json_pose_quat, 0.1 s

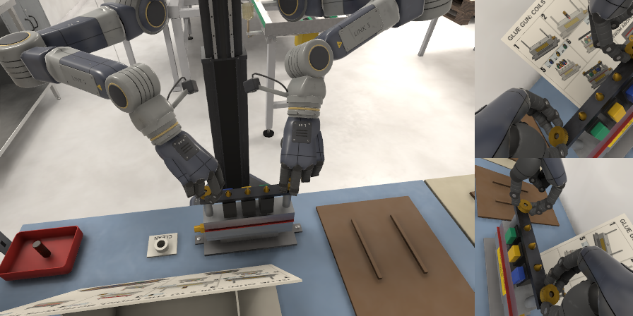R 531 -87 1032, 0 0 -100, 68 73 0, 18, tips 14 30 124, 24 64 125, 6 63 125, -10 42 57, -21 40 52. L 532 86 1031, -1 1 -100, -96 27 1, 18, tips 15 -30 124, 24 -64 125, 6 -62 125, -10 -40 59, -21 -40 53. Base. Camera 920 -44 1483, -72 5 -69, 11 99 -4
{"right": {"position": [0.531, -0.087, 1.032], "rotation": [0.001, 0.368, 0.930, -0.001], "gripper": 0.018, "thumb": [0.014, 0.030, 0.124], "index": [0.024, 0.064, 0.125], "middle": [0.006, 0.063, 0.125], "ring": [-0.010, 0.042, 0.057], "little": [-0.021, 0.040, 0.052]}, "left": {"position": [0.532, 0.086, 1.031], "rotation": [0.001, 0.604, -0.797, -0.004], "gripper": 0.018, "thumb": [0.015, -0.030, 0.124], "index": [0.024, -0.064, 0.125], "middle": [0.006, -0.062, 0.125], "ring": [-0.010, -0.040, 0.059], "little": [-0.021, -0.040, 0.053]}, "base": [0.000, 0.000, 0.000]}

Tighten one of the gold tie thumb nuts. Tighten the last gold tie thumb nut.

{"right": {"position": [0.531, -0.086, 1.031], "rotation": [0.000, 0.509, 0.861, -0.002], "gripper": 0.004, "thumb": [0.018, 0.054, 0.115], "index": [0.022, 0.051, 0.121], "middle": [0.006, 0.052, 0.120], "ring": [-0.011, 0.043, 0.056], "little": [-0.021, 0.041, 0.051]}, "left": {"position": [0.531, 0.085, 1.032], "rotation": [0.001, 0.472, -0.882, -0.004], "gripper": 0.004, "thumb": [0.017, -0.053, 0.116], "index": [0.022, -0.052, 0.121], "middle": [0.005, -0.051, 0.119], "ring": [-0.010, -0.041, 0.058], "little": [-0.021, -0.040, 0.052]}}
